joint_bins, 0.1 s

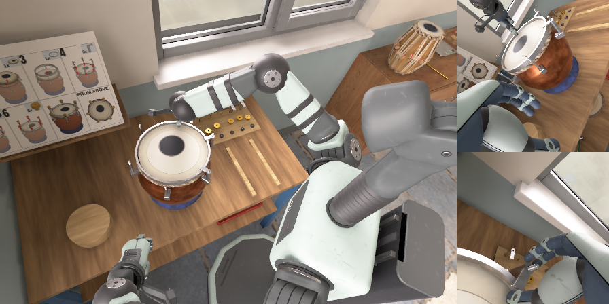R joints 129 1 33 83 69 -19 41, 573 -206 268, 2 2 -100, 43 -90 -1, 40, tips 13 12 105, 20 65 106, 5 64 105, -8 35 47. L joints 149 73 51 123 57 -29 -88, 397 242 322, -3 -1 -100, -51 86 0, 43, tips 13 -12 105, 20 -67 105, 5 -67 105, -8 -34 55. Torso joints 716. Base. Camera 246 316 1012, 13 -54 -83, -90 -42 13

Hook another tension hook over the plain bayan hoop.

128 128 128 128 128 128 128 138 128 129 128 128 128 128 128 128 128 128 128 129 128 128 128 128 128 128 128 136 128 128 128 128 128 128 128 128 128 128 128 128 128 128 128 128
